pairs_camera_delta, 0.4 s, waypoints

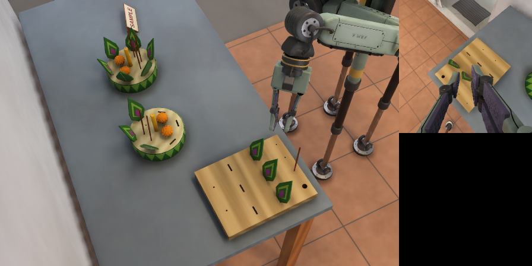R 202 -26 1090, -13 89 43, -94 -25 22, 21. Base. Camera 1913, -7 -53 -84

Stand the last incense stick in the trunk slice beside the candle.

position x=+57 y=+33 z=+24 rotation rx=-0.4 ry=-2.8 rz=-4.9 | base forward=+0 left=+0 turn_left=+0.0
